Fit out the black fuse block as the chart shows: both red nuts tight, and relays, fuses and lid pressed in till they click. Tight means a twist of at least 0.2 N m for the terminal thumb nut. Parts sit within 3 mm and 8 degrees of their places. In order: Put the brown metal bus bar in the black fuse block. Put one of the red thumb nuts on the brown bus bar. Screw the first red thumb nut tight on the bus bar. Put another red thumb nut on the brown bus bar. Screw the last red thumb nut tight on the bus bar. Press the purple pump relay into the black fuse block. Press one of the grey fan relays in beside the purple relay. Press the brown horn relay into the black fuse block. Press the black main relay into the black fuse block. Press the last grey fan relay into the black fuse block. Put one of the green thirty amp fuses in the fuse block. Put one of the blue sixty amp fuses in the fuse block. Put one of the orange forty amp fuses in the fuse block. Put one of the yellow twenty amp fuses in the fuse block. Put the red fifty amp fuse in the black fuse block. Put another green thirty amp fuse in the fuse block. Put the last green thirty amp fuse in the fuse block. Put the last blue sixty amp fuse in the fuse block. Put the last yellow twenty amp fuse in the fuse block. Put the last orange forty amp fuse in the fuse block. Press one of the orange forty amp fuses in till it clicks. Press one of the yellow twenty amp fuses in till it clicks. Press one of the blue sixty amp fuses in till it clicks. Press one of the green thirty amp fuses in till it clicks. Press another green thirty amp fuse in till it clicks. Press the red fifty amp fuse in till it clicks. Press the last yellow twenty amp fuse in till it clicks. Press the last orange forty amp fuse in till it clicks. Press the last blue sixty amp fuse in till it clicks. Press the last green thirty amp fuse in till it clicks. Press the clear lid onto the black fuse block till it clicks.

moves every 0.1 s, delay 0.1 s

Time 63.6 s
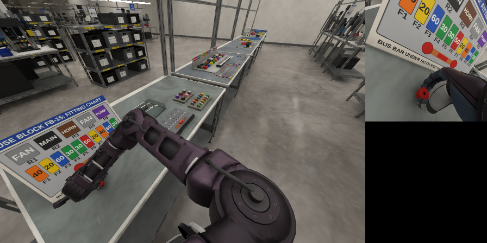C541 R405642307500600500452500588020t513523604i520556605m505555605r491534553l482533548e466562317 E451541

R501470499m500490496r500500498
R503458501r500500498l500500498
R511458509500497500500r500500498l500500498e517469515
R523469522500492500500e531471524
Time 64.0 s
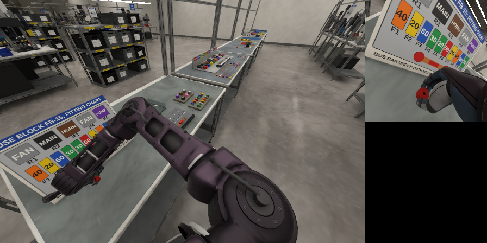C541 R407626309500600500450500587019t513523604i520555605m505555605r492534551l482534546e470551321 E451541

R532482532500489500500m500491497r500500498l500500498e542480529
R537493538500488500500e550488530
R539499539500488500500e555496528
R538500538500488499500t501518494i498491497r500501498l500501499e560503525
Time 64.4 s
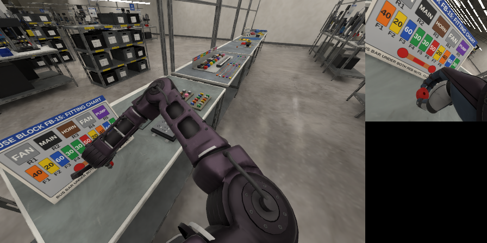C541 R422622325500600500436500577019t513523604i520555605m505555605r492534549l482534544e490545333 E451541

R538500538500487499500e562506520
R538499538500487500500e561509514
R539499538500488500500e561508509
R539500538500488500500e556509503
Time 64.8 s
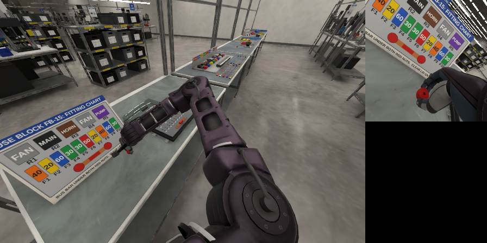C541 R438622342500600500423500564019t513523604i520555605m505555605r492535547l482535543e517549340 E451541

R538500538500488500500e550508499
R537499538500488499500e546507496
R538499539501487499500e540506494
R538500538501487500500e534508493
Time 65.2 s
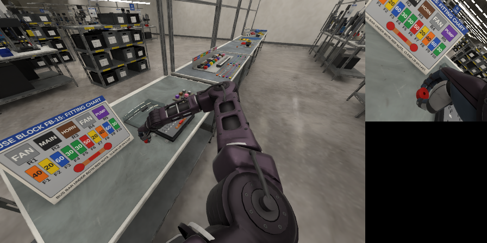C541 R455622359500600500413501549019t513523604i520555605m505555605r492535547l482535543e536552338 E451541

R537500538500487500500
R538500539500487499500
R538499539501487499500
R538499538501486500500t500517495r500501499l500501500
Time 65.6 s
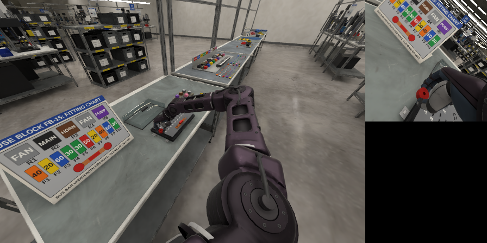C541 R471622376501600500405501532019t513523604i520555605m505555605r492535547l482535543e545554336 E451541

R537500538500486500500
R536501537500487500500
R528507529501490500500
R518517517501493500500
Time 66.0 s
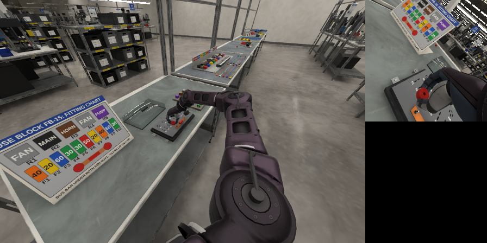C541 R486624391500600499401500515020t512523604i520555605m505555605r492536547l481535543e542560336 E451541

R508518507
R502509502
R500502499t500512497i499494498m500494497
hold
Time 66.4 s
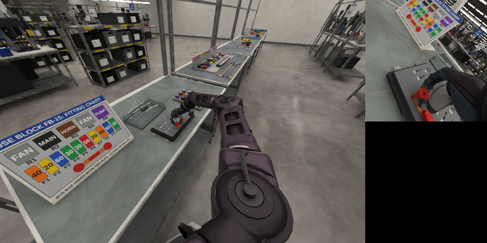C541 R488629394500600500401500512020t512522604i520555605m505555605r492536547l481535543e539563337 E451541

hold
R500499499m500494498
R500500500
R500503499500499500500
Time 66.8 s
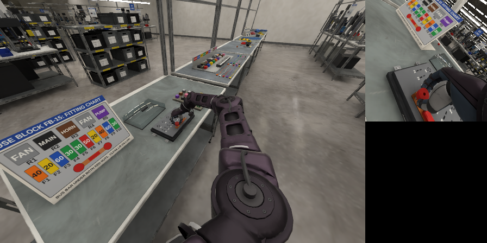C541 R489629394500600500401500512020t512522604i520555605m505555605r492536547l481535543e539563337 E451541

R499505498
R499505498
R500505499
R500504499
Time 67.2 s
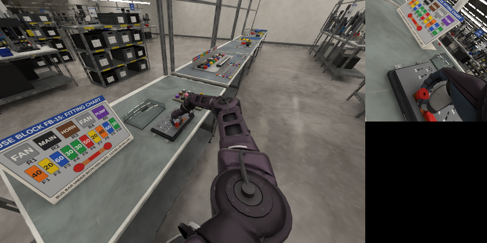C541 R488631394500600500401500511020t512522604i520555605m506555605r492536547l481535543e537565337 E451541

R500503498t502513497
Rt502514496
Rm499493497
Rt502517495i499493498m499492497
Rt503518494i499491497m500491496
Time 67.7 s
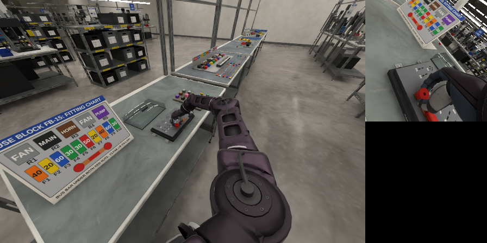C541 R488632394500600500401500511020t512522604i520555605m505555605r492536547l481535543e537565337 E451541

Rt502514496i499494498m500493498
Rt501505499i500498499m500498499
Rt500499500i500501500m500501500
Rt500497500i500503500m500503500
Rt500495500i500505500m500505500
Rt500489500i500511500m500511500r500499503l501498502
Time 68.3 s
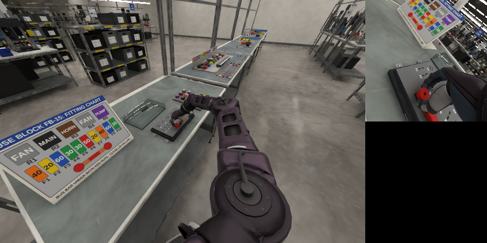C541 R489632394500600500401500511026t512520604i520558605m505558605r492536547l481535543e537565337 E451541

Rt501492500l500499502
Ri500506500m500506500r500498506l500499504
Rr500499503l500499502
Rl501498503
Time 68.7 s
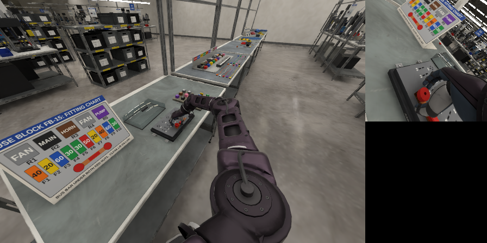C541 R489632394500600500401500511042t513512604i520567605m505567605r492534552l481534546e537565337 E451541

R499499499r500500502l501499503
R494500498l501500503
R489501497l500500502
R487501492r500500502e498496500
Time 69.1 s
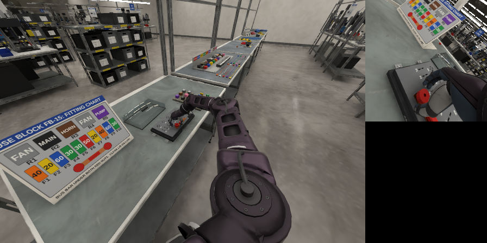C541 R486633394500600500401500511043t513511604i520567605m505567605r492534554l482533549e536566337 E451541

R487500489e502493499
R485498493t500503500
R482498500t500505500
R484499509t499506500
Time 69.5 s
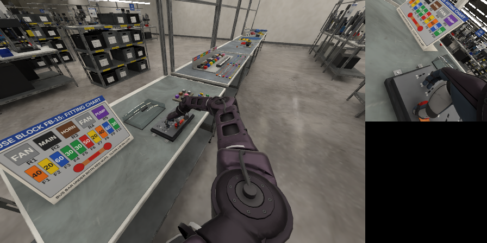C541 R480633392500600500401500511047t515507604i520567605m505567605r492534555l482533550e533565338 E451541

R488499516t497508500
R498499517t492508500i500500501
R509500515
R518501506t491500499e501509499
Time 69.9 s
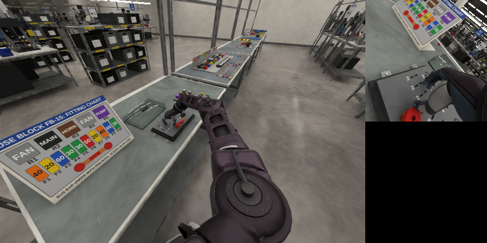C541 R479633398500600500401500511036t514519604i520567605m505567605r492534555l482533550e524569339 E451541

R520501497t494496500
R518499488t498493500
R512498482t501491501
R501498480t506492501
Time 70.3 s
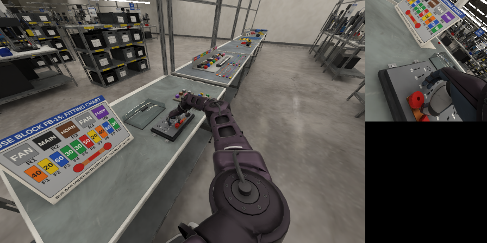C541 R485633395500600500401500511040t503514603i520567606m505567605r492534555l482533550e534567337 E451541

R491498482t509495501
R484499490t510499501
R481499499t509504501
R483499509t505507500
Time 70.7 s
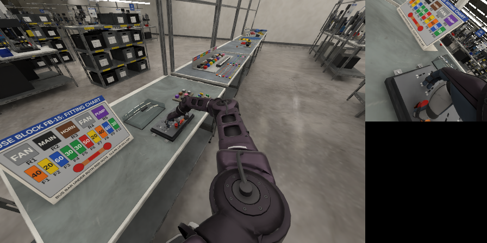C541 R480633392500600500401500511050t515504604i520567606m505567605r492534555l482533550e534567338 E451541

R488499515t501509500
R498500516t495509500
R508500515t493508500
R517501508t491502500
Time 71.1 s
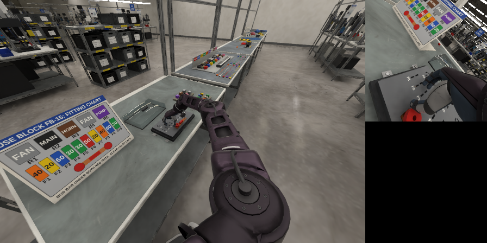C541 R479633398500600500401500511035t521519604i520567606m505567605r492534555l482533550e525570339 E451541

R521501499t489496500
R520501490t490490501
R516501482t493484502
R507501479t500479503
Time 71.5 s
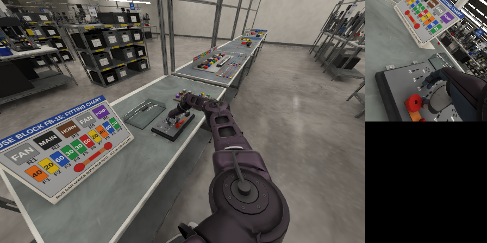C541 R485633395500600500401500511029t501525601i520567606m505567605r492534555l482533550e534568337 E451541

R496500479t507480503
R485498487t513489502
R480499498t512497501
R482500509t510502500
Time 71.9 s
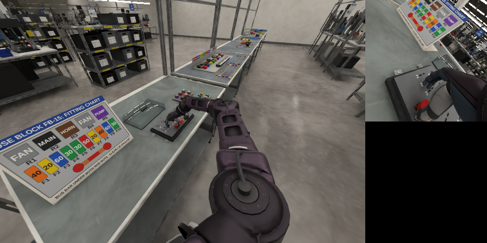C541 R480633392500600500401500511055t512499604i520567606m505567605r492534555l482533550e534567338 E451541

R489500515t506509500
R498500517t498512500
R507500515t492512501
R515500509t484512501
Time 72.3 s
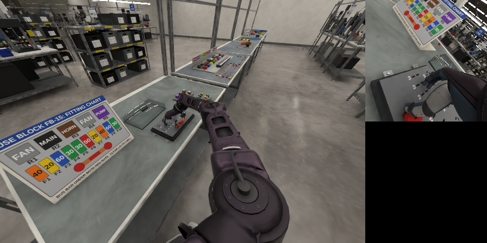C541 R479633398500600499401500512046t533508603i520567606m505567605r492534555l482533550e525571339 E451541

R520500503t480508501
R520501495t477502501e528491498
R516501489t475495502e531488498
R508501487t476488502
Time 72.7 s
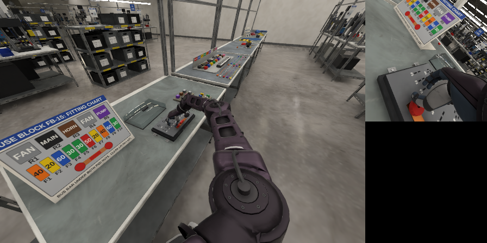C541 R484633395500600499401500512029t525525602i520567606m505567605r492534555l482533550e535567338 E451541

R499501489t477485501
R488501495t479488499
R482500502t484493498
R483499510t487498498
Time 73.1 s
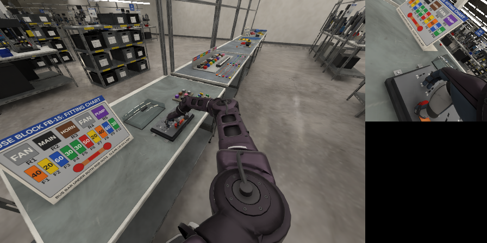C541 R480633392500600499401501511051t510503604i520567606m505567605r492534555l482533550e534567338 E451541

R488499517t488506498
R497500519t485512498
R505500519t480515498
R514500514t476516499
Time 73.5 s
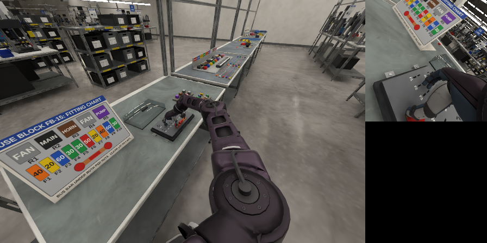C541 R479633398500600499401500513051t529503603i520567606m505567605r492534555l482533550e525570340 E451541

R520500507t468516498
R520501499t465511497
R517502495t465505497
R514502498t467499497
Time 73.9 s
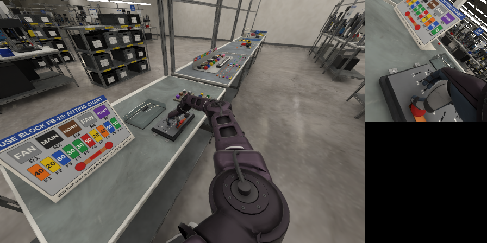C541 R485632395500600499401500513038t519516604i520567606m505567605r492534555l482533550e535568339 E451541

R508502502t473501496
hold
Rt511495503
Rt516495504
